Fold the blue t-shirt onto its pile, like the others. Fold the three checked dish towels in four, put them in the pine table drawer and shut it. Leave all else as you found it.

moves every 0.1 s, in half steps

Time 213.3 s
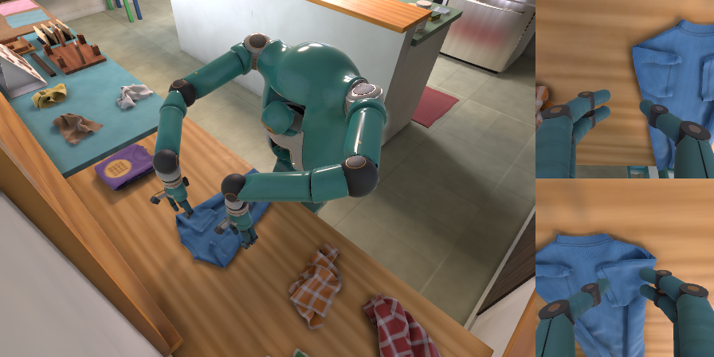C547 R424721417500600500431500573036t500473645i512526647m488526647e426656491 L478714385500600500432500573036t500527645i512474647m488474647e549636376

hold
hold
hold
hold
hold
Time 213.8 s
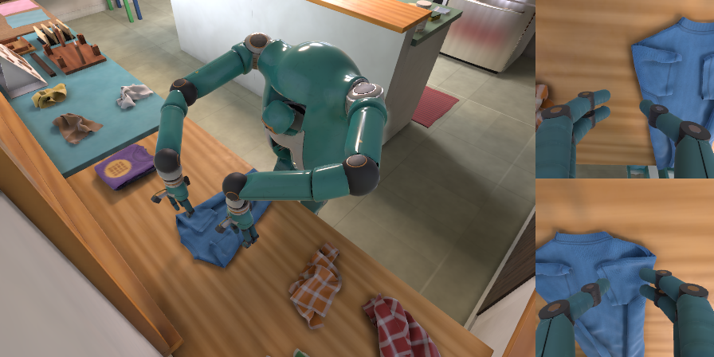C547 R424722417500600500431500573036t500473645i512526647m488526647e426656491 L478714386500600500432500573036t500527645i512474647m488474647e549636376

hold
hold
R512522499t500499500i500501500m500501500
R525542500i500502500
R530548500m500501500
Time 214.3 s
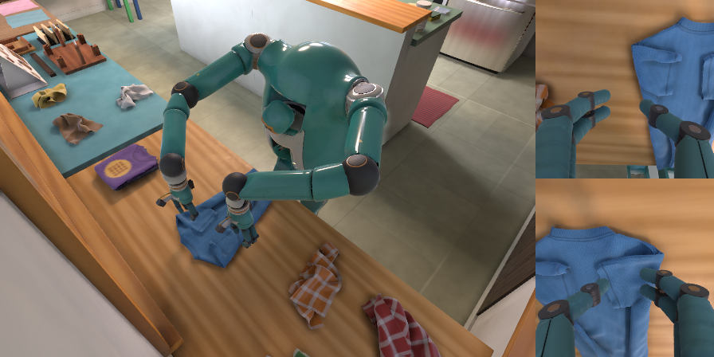C547 R428727417500600500431500573037t500472645i512527647m488527647e427658491 L478714386500600500432500573036t500527645i512474647m488474647e549636376

R523542499t500499500m500501500
R518540501t500499500i500501500m500501500
R513536500
R508530502
R504528502
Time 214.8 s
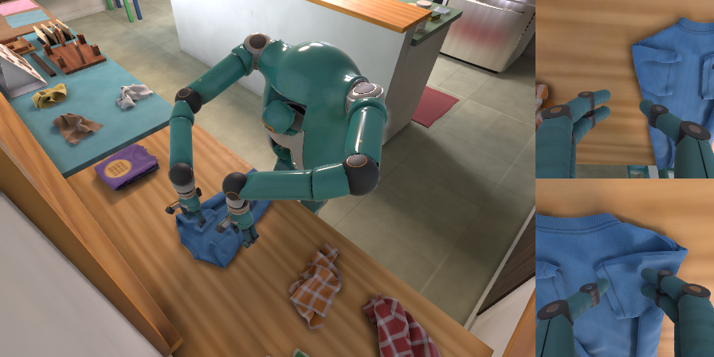C547 R431737418500600500431500573039t500471645i512528647m488528647e429664490 L478714386500600500432500573036t500527645i512474647m488474647e549636376

R503526499
R503522499
R500516500
R500512500
hold
